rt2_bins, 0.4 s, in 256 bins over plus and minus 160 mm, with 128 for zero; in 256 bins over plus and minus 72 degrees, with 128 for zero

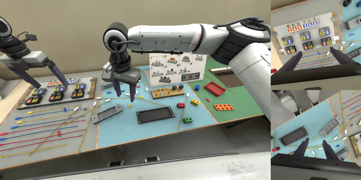R 408 13 133, -1 -1 -100, 51 86 -1, 62. L 510 390 147, 0 0 -100, 0 -100 0, 128. Base. Head -6 50. Camera 147 -8 485, 64 -6 -76, -10 -100 0

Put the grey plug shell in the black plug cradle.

0 119 179 101 129 128 98 131 128 128 128 128 128 128 0 128 128 128 128 128
